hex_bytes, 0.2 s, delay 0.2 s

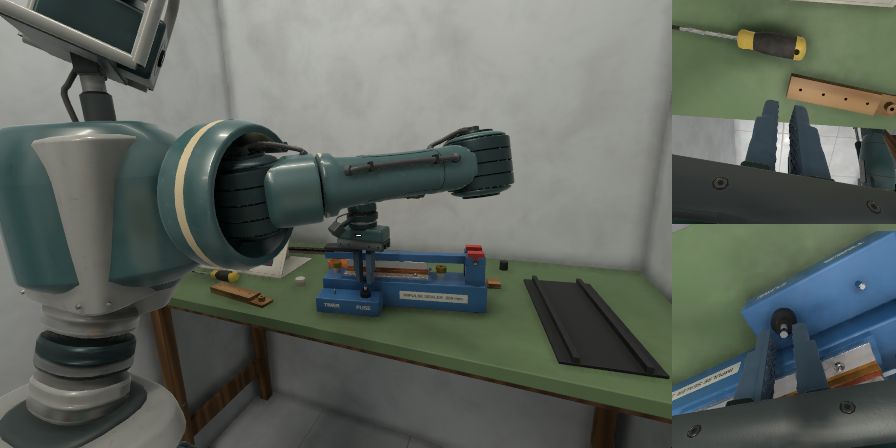R 50 304 740, 0 100 0, -86 0 51, 16. L -358 205 952, 0 100 0, 82 0 -57, 11. Base. Camera 391, -1 23 97, 100 6 0

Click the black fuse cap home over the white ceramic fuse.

8027FF691800800800DA9800800800800800800E53800800800
